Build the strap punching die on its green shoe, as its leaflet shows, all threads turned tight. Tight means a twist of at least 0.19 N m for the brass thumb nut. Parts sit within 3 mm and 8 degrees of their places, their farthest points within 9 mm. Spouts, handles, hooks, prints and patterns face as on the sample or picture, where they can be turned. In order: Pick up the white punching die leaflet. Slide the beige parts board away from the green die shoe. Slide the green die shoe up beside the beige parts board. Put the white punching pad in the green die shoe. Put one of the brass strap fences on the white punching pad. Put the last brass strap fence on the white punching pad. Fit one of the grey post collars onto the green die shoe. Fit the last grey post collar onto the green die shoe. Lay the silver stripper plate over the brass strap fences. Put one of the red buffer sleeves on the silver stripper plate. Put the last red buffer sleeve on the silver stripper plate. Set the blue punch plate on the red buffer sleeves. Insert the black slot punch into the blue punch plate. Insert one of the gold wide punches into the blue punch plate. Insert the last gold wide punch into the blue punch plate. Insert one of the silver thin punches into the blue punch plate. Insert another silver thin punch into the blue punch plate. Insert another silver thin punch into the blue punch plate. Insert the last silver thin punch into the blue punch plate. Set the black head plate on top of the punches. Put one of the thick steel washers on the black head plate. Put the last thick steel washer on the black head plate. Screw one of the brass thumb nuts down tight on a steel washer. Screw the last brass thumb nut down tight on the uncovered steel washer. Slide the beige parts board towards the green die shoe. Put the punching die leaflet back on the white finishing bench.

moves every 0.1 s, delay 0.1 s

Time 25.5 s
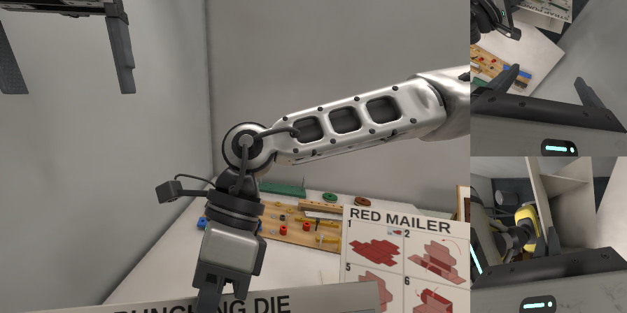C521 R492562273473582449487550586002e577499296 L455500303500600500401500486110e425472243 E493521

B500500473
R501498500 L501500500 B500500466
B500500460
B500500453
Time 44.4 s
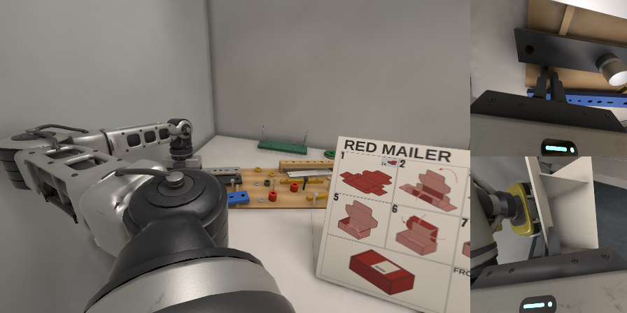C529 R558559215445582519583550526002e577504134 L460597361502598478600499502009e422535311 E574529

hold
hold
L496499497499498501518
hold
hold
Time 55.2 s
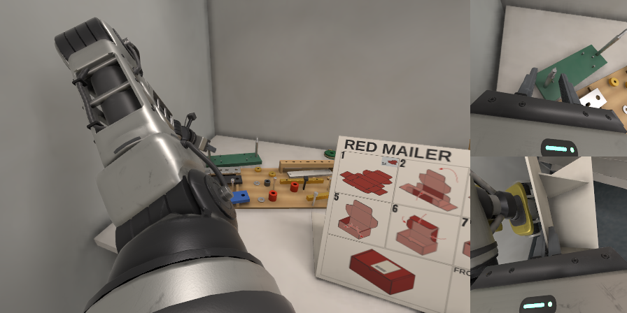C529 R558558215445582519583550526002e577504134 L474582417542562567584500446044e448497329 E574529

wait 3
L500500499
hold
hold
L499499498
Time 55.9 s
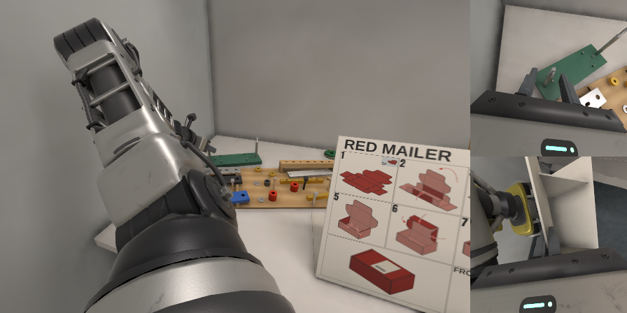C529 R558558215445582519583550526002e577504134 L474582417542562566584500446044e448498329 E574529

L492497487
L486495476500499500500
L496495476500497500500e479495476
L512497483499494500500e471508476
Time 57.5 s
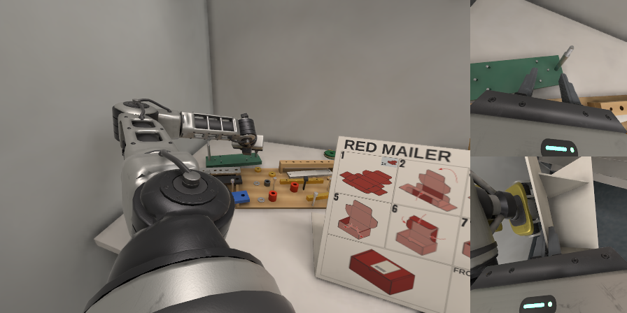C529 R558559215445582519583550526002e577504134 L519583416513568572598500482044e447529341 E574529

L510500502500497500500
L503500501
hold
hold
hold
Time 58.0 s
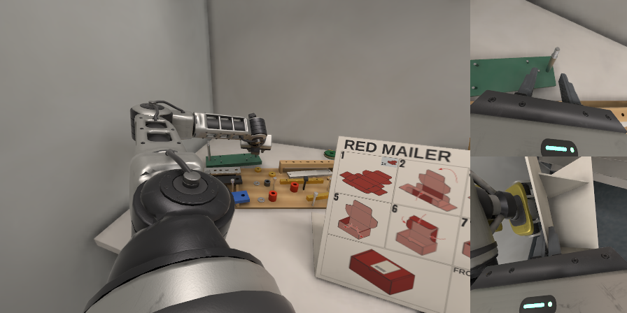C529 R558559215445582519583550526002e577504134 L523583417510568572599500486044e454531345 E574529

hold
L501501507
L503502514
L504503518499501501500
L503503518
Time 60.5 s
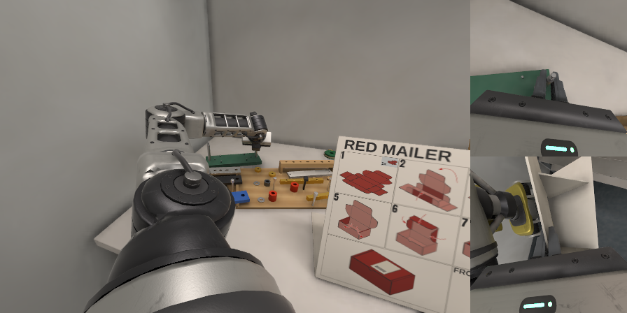C529 R558559215445582519583550526002e577504134 L525585427510569571599500485011e460533348 E574529

L499498487
L499498487
L499498487
L499498488
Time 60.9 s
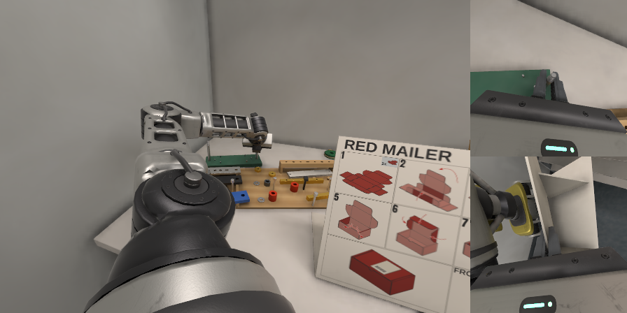C529 R558559215445582519583550526002e577504134 L525585422511569571599500484011e458532347 E574529

L498498489
L498498492
hold
hold
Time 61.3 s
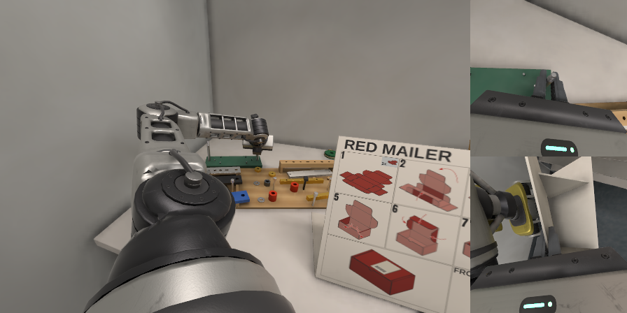C529 R558559215445582519583550526002e577504134 L525585419512569571599500484011e456531346 E574529

hold
L498498498500499500523
hold
hold
hold
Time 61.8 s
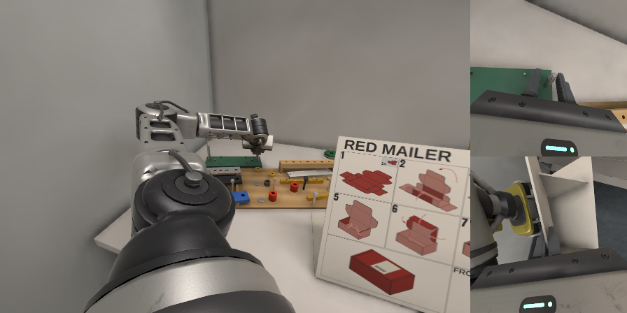C529 R558559215445582519583550526002e577504134 L525584418511569571599500484034e456531347 E574529

hold
hold
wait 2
L501501500
hold
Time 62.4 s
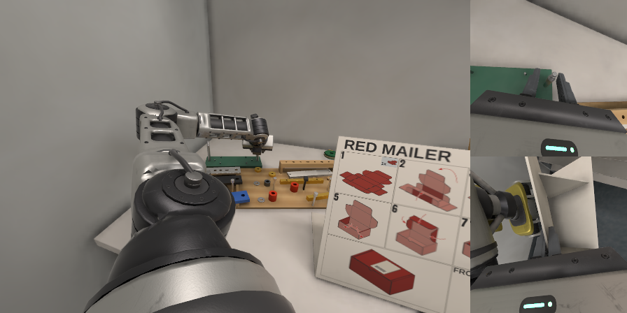C529 R558559215445582519583550526002e577504134 L525584418511569571599500485034e456531347 E574529

L500501500
hold
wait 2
L498497487
L497494474
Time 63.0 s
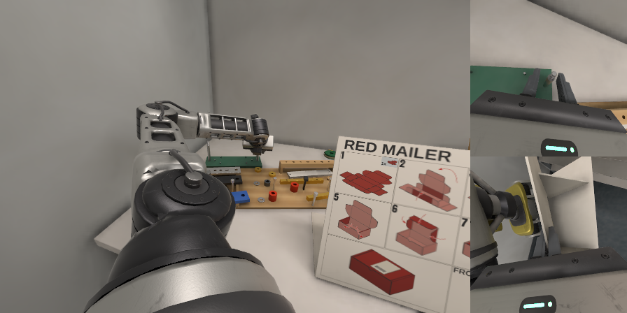C529 R558559215445582519583550526002e577504134 L525585418511569571599500485034e456531347 E574529

L499492470e488500494
L504493474499500501500
L508496482496506503500
L508499489494512506500
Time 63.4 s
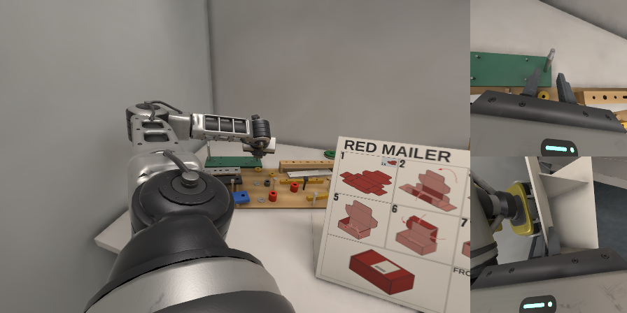C529 R558559215445582519583550526002e577504134 L525582407511569571599500485034e452531345 E574529

L508500493493514508500
L509501493492515508500
L510500492492515507500
L510500493493515507480
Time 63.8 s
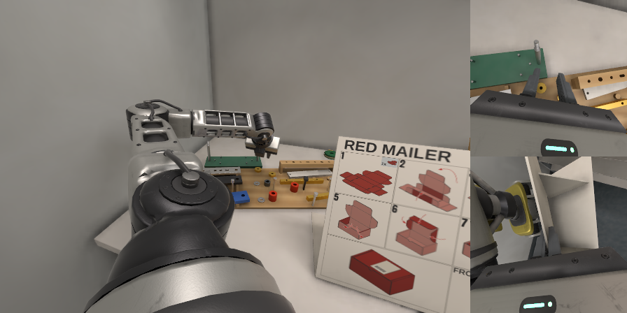C529 R558559215445582519583550526002e577504134 L529582403516578561594508465034e453530345 E574529

L511500492493515508500
L512500492492515508500
L512499492492515507500
L511499492493515507500
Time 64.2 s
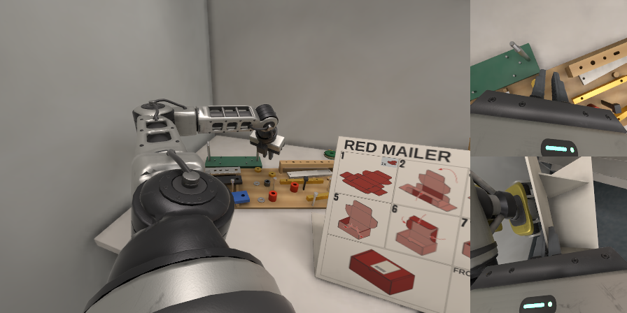C529 R558559215445582519583550526002e577504134 L533582400519585549584512447014e456531347 E574529

L511499492493515508500
L512499492493515508500
L511500492493515507500
L511500492493514507500
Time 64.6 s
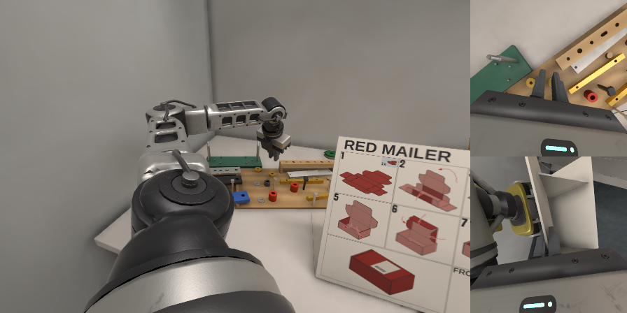C529 R558559215445582519583550526002e577504134 L539581396518592533566513426014e463532349 E574529

L510499492492514508500
L511499492492515508500
L509499492493515508500
L508499493493515507500
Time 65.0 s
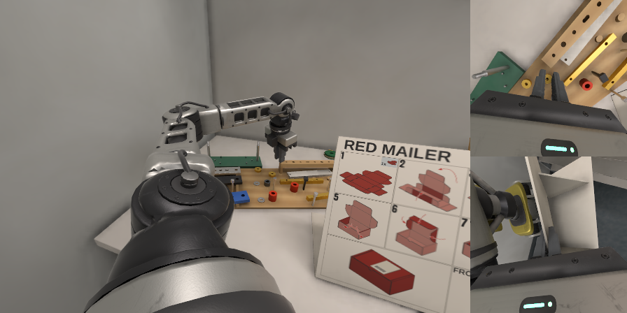C529 R558559215445582519583550526002e577504134 L543581393513597519547510412014e471534352 E574529

L508500494493515507500
L507501494493514507500
L506501494493514507500
L505501495494512507500
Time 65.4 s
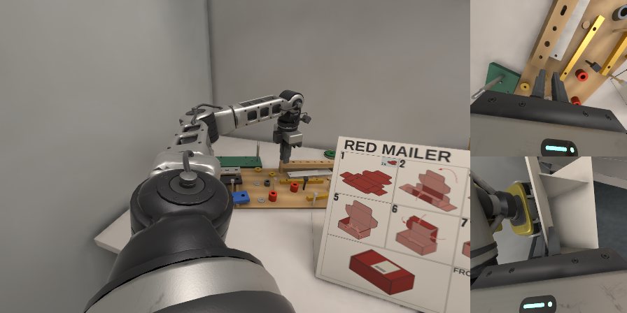C529 R558559215445582519583550526002e577504134 L547581390506600506526504404014e480536354 E574529

L507506496496507504500
L508510496
L505508497
L502503499501500500500
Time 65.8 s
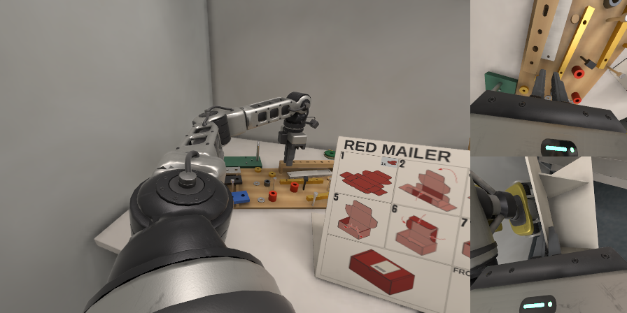C529 R558559215445582519583550526002e577504134 L550583388500600499514499401014e487538354 E574529

hold
hold
L497510500500501500500
L496520500500502500500
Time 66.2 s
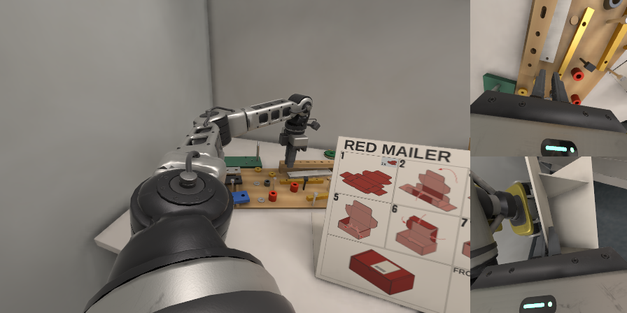C529 R558559215445582519583550526002e577504134 L550584388500600500514500401014e487538354 E574529

L497526500
L498525500
L499520500
L501513500
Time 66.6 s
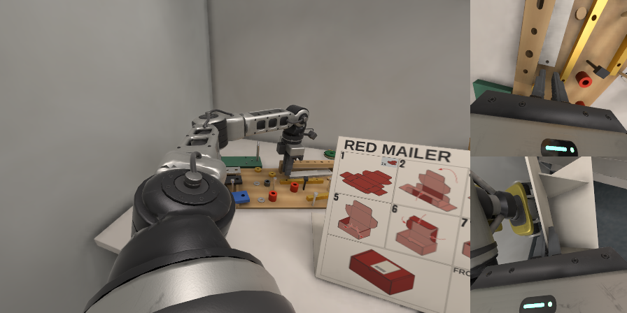C529 R558559215445582519583550526002e577504134 L549594388499600500512500401014e486539354 E574529

L503507500
L504503499
L503500497500498500500
L502500493500495500500
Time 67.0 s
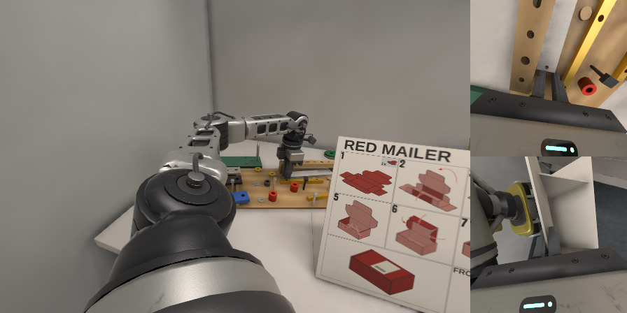C529 R558559215445582519583550526002e577504134 L550598388500600500512500401014e486540354 E574529

L502500491500494500500
L502500491500494500500
L502500491500494500500
L502500491500495500500
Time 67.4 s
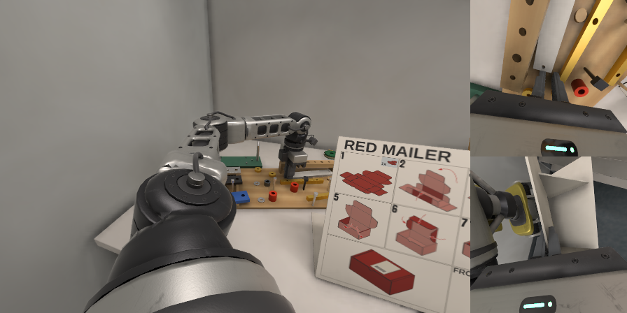C529 R558559215445582519583550526002e577504134 L551598384500600500520500402014e486540354 E574529

L500500493500497500500
L497500496
hold
L498500500
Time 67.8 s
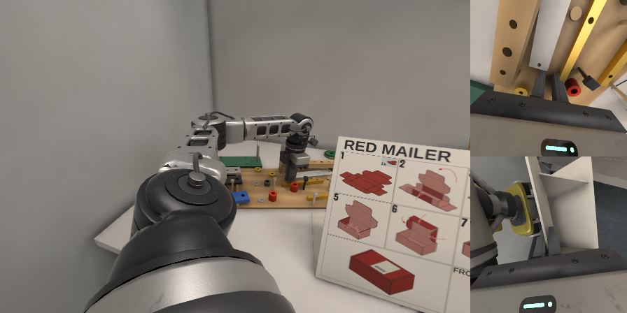C529 R558559215445582519583550526002e577504134 L551597381500600500525500403014e484540354 E574529

hold
hold
L500500504500503500500
L501500508500507500500
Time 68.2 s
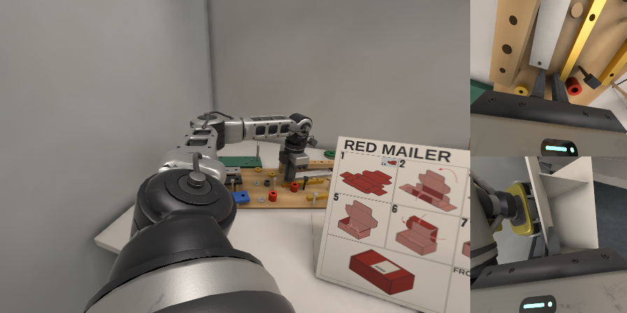C529 R558559215445582519583550526002e577504134 L551598382500600500525500403014e484540354 E574529

L502500507
L503500503
L503499500
L502499498500499499500
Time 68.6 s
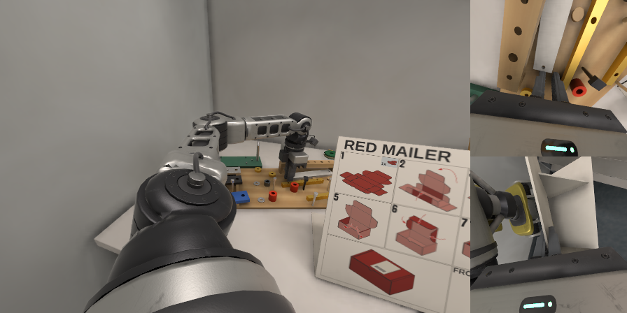C529 R558559215445582519583550526002e577504134 L551598384499600500519500402014e486540354 E574529

L503500496500497499500
L503500495500496499500
L503500494500497500500
L503499495500497500500
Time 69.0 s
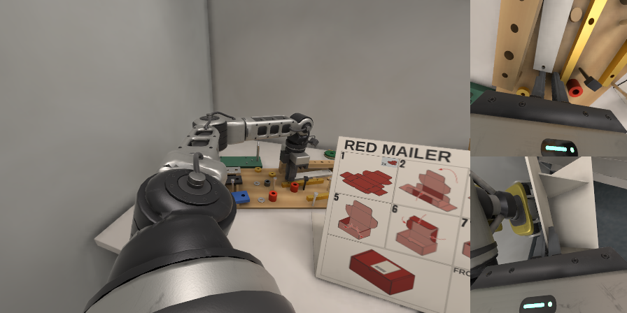C529 R558559215445582519583550526002e577504134 L552598382500600500523500403014e486540354 E574529

hold
hold
hold
L499500502499500502500
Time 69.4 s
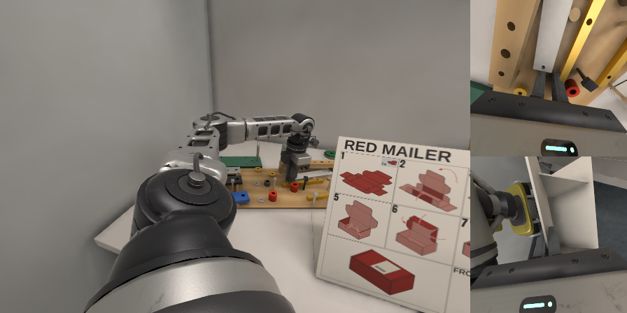C529 R558559215445582519583550526002e577504134 L552598381499600500525500403014e486540354 E574529

L496499504498501505500
L494499507498501509500
L494500507497500512525e522500499
L496500505497500514500
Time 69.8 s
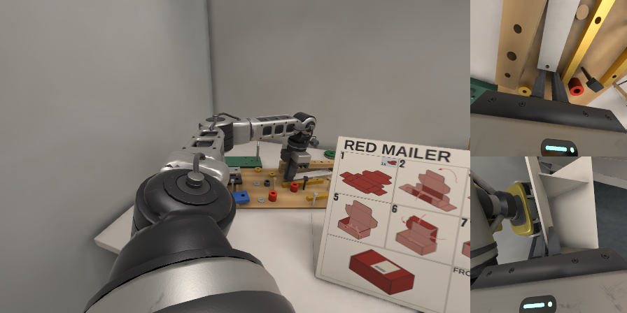C529 R558559215445582519583550526002e577504134 L550597383489599497524500403015e490541354 E574529

L498499503497500514500
L500499501498500509500
hold
L499500500
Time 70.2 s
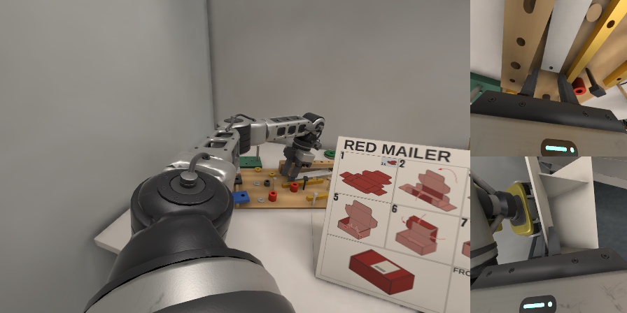C529 R558559215445582519583550526002e577504134 L550597384474596493525499403039e501541353 E574529

hold
hold
L504500500
L507500501501501500500
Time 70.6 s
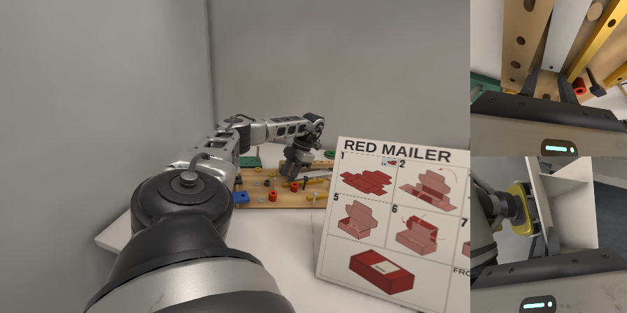C529 R558559215445582519583550526002e577504134 L549597384474596493525500403039e501541353 E574529

L509500500
L508500500500499500500
L507500499500497500500
L507500499500496500500
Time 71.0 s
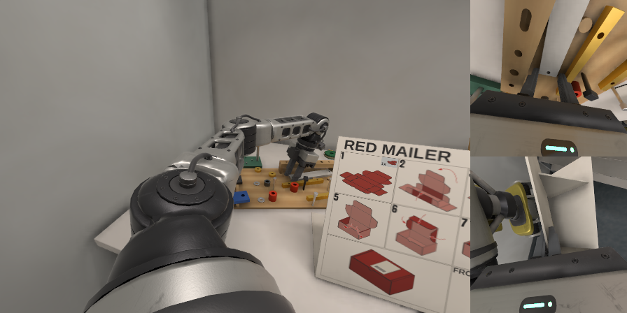C529 R558559215445582519583550526002e577504134 L553597384474596493525500403039e504542353 E574529

L506500499
L504500500500499500461
L502500501500499500500
hold
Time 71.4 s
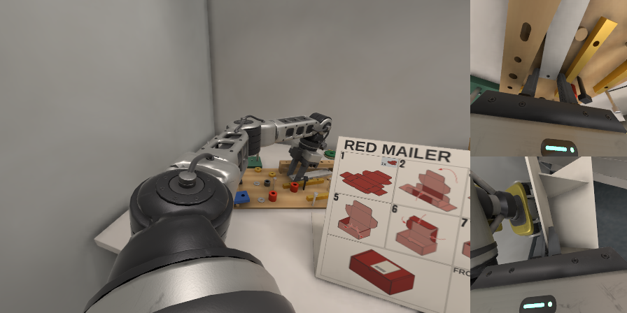C529 R558559215445582519583550526002e577504134 L555597384474596493529500404033e507542352 E574529

L501500501
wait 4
L499496500
L496493500500501500500
L491493501500507500500
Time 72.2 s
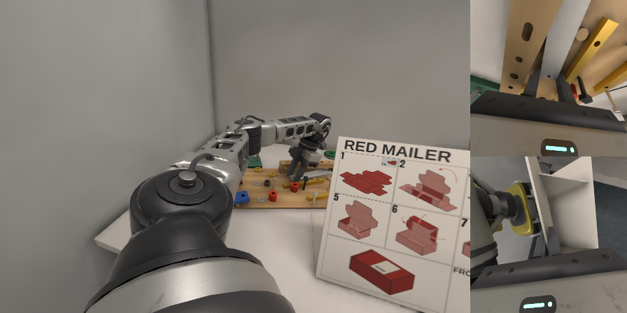C529 R558559215445582519583550526002e577504134 L555597384474596492529500404033e507542352 E574529

L487496502500514499500
L485495503500515499500
L484491502500513500500
L481482501500509500500
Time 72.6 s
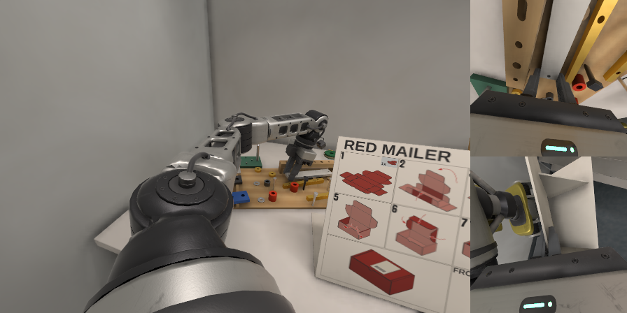C529 R558559215445582519583550526002e577504134 L550594385474596497513500401033e500540353 E574529

L476476501500505500500
L466480502500502500500
L457488503
L450495504
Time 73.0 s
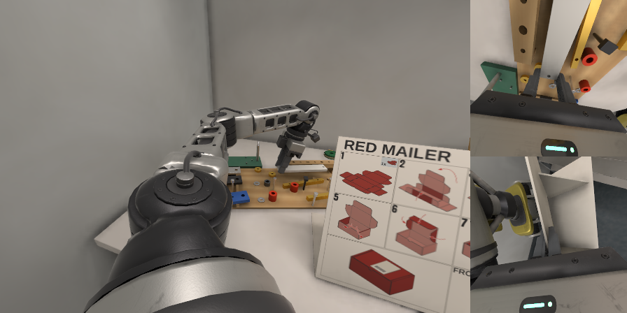C529 R558559215445581519583550526002e577504134 L539586386473596500504501400033e489538354 E574529

L448498505499501500500
L447499505
L447499505
L447499505
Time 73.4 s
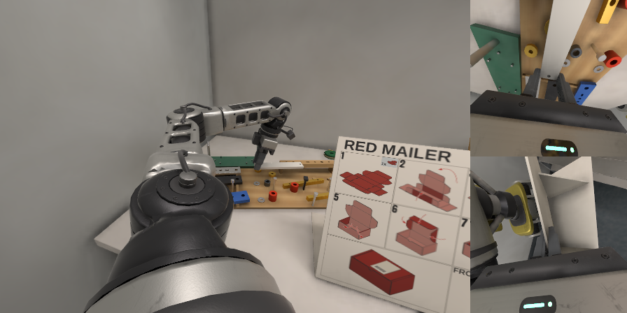C529 R558559215445582519583550526002e577504134 L517585387473596499503500400033e469534352 E574529

L447499505500501500500e461494484
L447499506e465496483
L449500509e468496482
L457501515
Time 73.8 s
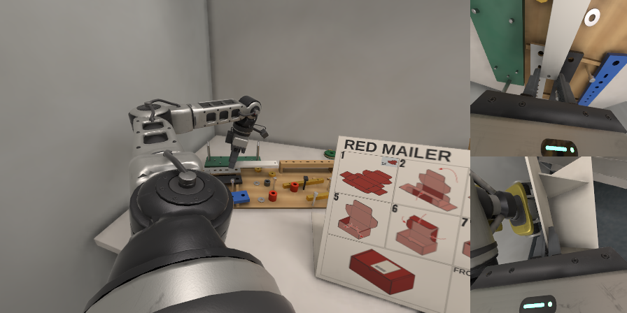C529 R558558215445582519583550526002e577504134 L494584389473596500502500400033e452531345 E574529

L468503522
L480505529
L490505533
L497505534
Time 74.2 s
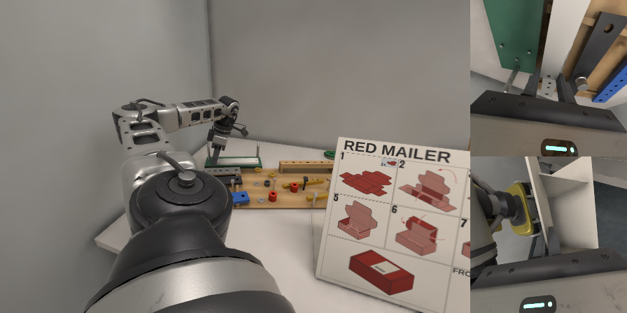C529 R558559215445582519583550526002e577505134 L479586398473596499502500400033e449530342 E574529

L500506533
L500507527501501499500
L499506520
L499504510
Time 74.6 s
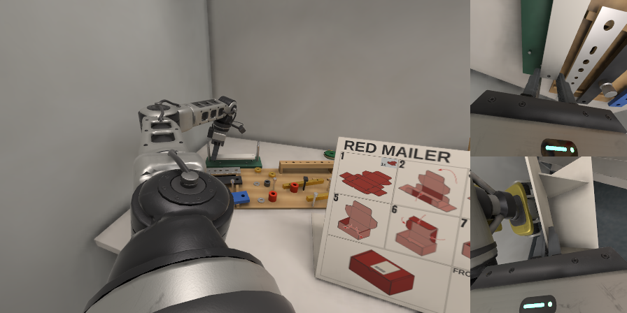C529 R558559215445582519583550526002e577505134 L478589411474596499502500400033e459532348 E574529

hold
hold
L500499500
L500500501
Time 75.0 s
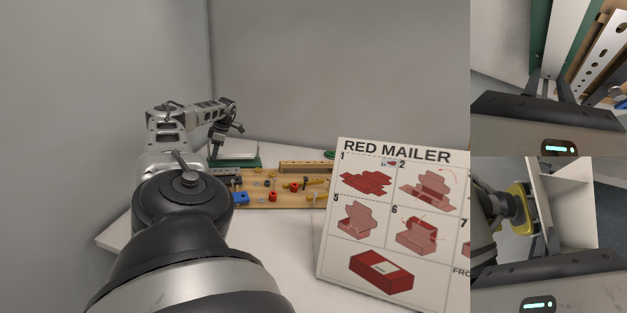C529 R558559215445582519583550526002e577505134 L478590414474596500501500400033e461533349 E574529

L500504501
L500508500499501500500
L500508500
L500506500
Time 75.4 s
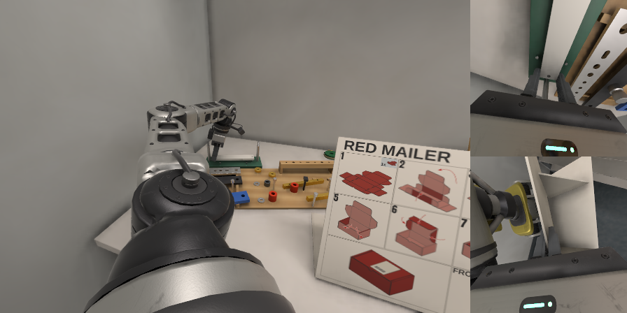C529 R558559215445582519583550526002e577505134 L478592414473596499500499400033e461533349 E574529

L500505500
L500505500
L500504500
hold
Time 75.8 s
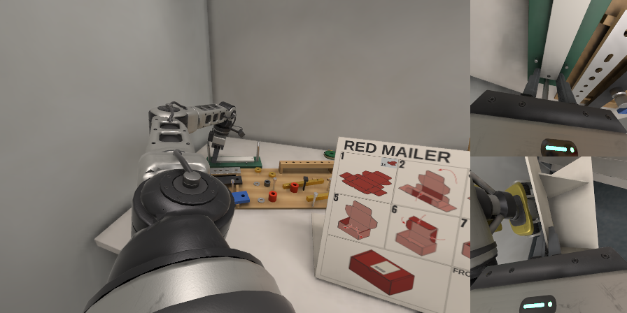C529 R558559215445582519583550526002e577505134 L478594414474596499500499400033e462533349 E574529

hold
L500500500500500500513
hold
hold
hold
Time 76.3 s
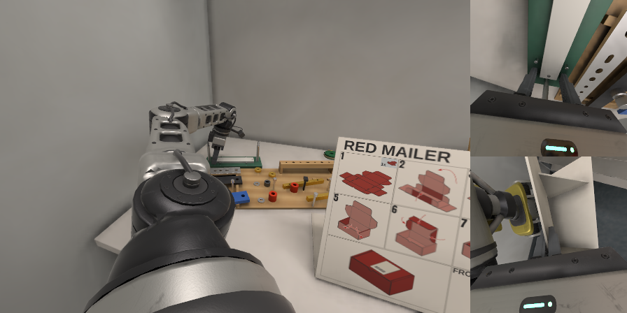C529 R558559215445582519583550526002e577505134 L478594414474596499500500400046e462533349 E574529

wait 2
L501486500
L504471498
L518467492500499499500
L533473485500497497500
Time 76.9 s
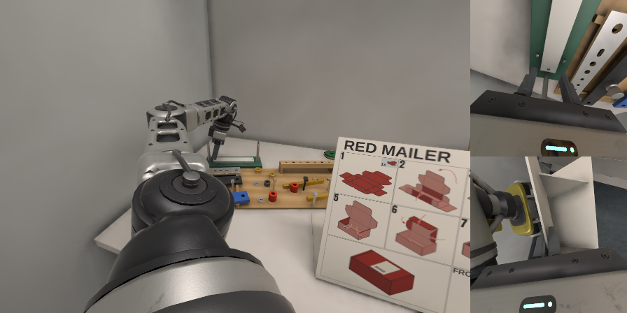C529 R558559215445582519583550526002e577505134 L478588414474596499500500400046e461533349 E574529

L545483481500496496500
L549491479500496496500
L551496478500496495500
L550498478500496495484
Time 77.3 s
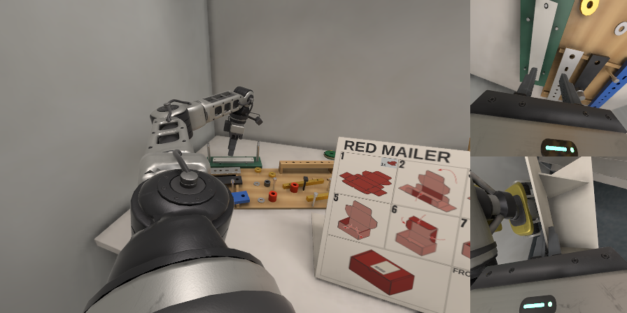C529 R558559215445582519583550526002e577505134 L499580405480598499506500400046e464533350 E574529

L550499478500496495500
L550498478500497496500
L551498478500497496500
L551498478500496495500
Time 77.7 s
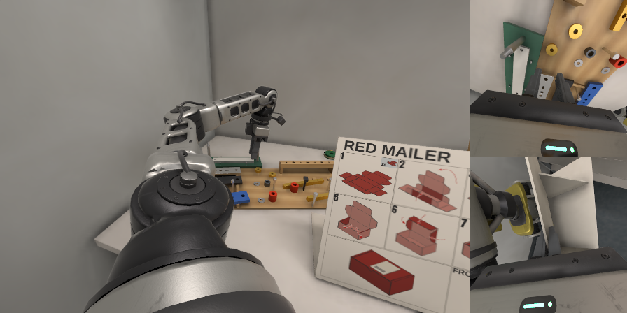C529 R558559215445582519583550526002e577505134 L520579396486599498511500401030e471534352 E574529

L550498479500496495500
L549498479500496495500
L550498479501496495500
Re500501500 L550499478501496495500e530500501
